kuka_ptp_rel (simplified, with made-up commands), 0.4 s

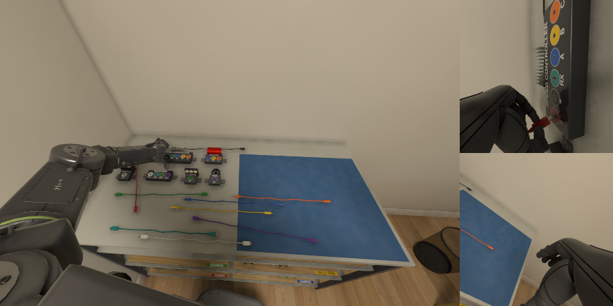R joints 116 113 -91 133 86 -79 20, 343 -418 365, 0 0 -100, 100 1 0, 81, tips 13 -10 103, 18 89 104, 3 90 105, -11 90 102, -24 88 86. L joints 68 46 -112 54 14 -33 53, 625 508 45, 12 69 -71, -99 17 0, 1, tips 14 -28 91, 15 -47 92, 5 -37 53, -9 -36 47, -19 -35 42. Torso joints 852. Base. Head 14 47. Camera 130 19 672, 66 16 -73, 23 -97 0

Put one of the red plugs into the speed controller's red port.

L: PTP_REL {A1 -0.60, A2 -0.33, A3 0.28, A4 -0.47, A5 -0.54, A6 0.08, A7 0.50}
L: GRIP(0.0)
L: SET_thumb({thumb_x -0.1, thumb_y 1.0, thumb_z 0.1})
L: SET_ring({ring_x 0.2, ring_y 0.2, ring_z 1.2})
L: SET_little({little_x 0.7, little_y 0.0, little_z 1.0})
